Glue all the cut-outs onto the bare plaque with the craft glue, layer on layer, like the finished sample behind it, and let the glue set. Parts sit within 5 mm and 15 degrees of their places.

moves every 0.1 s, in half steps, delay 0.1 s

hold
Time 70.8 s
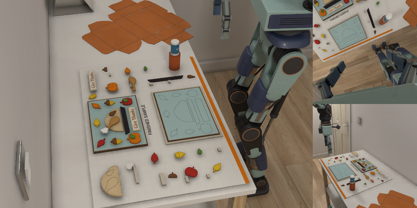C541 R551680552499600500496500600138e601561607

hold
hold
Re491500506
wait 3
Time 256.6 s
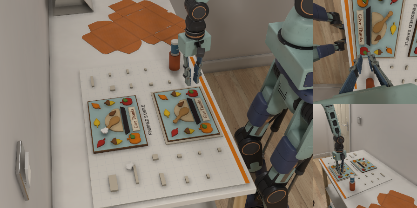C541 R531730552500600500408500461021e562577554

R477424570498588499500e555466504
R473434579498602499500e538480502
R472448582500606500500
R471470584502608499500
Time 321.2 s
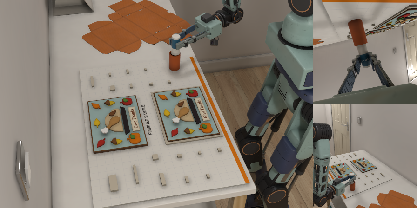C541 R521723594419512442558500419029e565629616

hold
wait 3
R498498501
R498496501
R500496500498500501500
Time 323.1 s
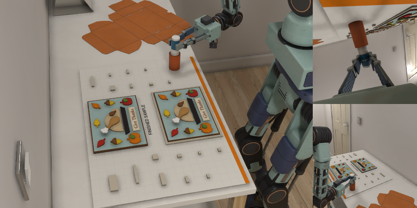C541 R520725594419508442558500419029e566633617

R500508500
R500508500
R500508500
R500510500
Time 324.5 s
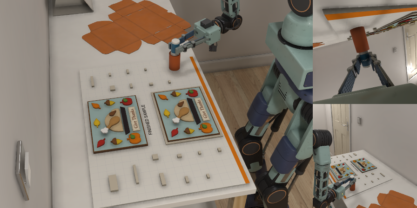C541 R520728594419508442558500419029e566637618

hold
hold
hold
hold
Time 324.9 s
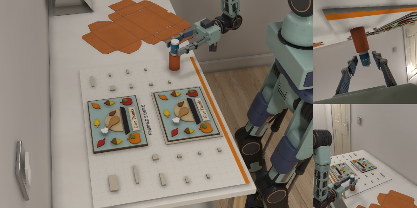C541 R520728594419508442558500419063e566637618

hold
hold
R503500503
R508498508
R523496517
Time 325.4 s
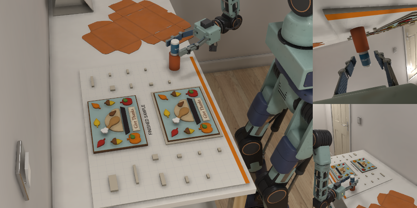C541 R520728594419508442558500419070e566637618

R536494526e532490519
R546492531e549492528
R548490535e546492525
R544486532e542486520
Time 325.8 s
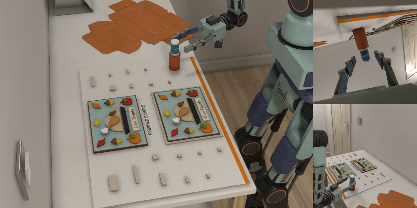C541 R527727599419508442558500419070e573636622

R536478526e546474517
R523460515e531462506
R510444506500498500500e515446494
R500436500e507438486
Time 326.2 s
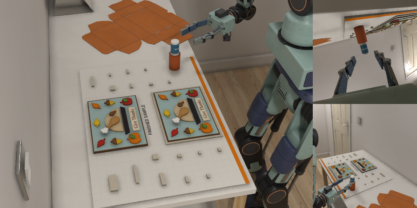C541 R535721605419508442558500418070e581630625

R500438500e502444483
R500456500500500500500e503458487
R500476500e502480493
R500490500
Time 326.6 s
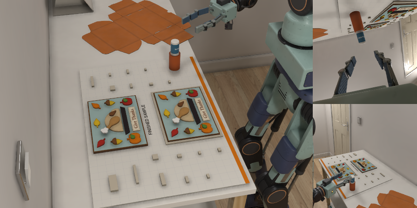C541 R535709605419509442558500419070e582618622

hold
hold
hold
hold
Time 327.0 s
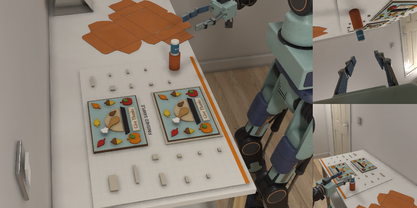C541 R535708605419509442558500419070e582617621

hold
hold
hold
hold
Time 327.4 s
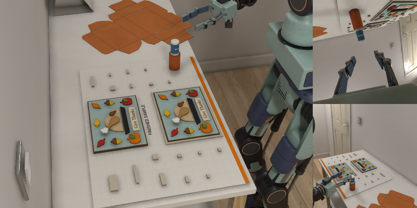C541 R535708605419508442558500419070e582617621

hold
hold
hold
hold
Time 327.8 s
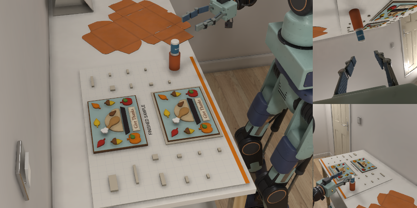C541 R535708605419508442558500419070e582617621

done
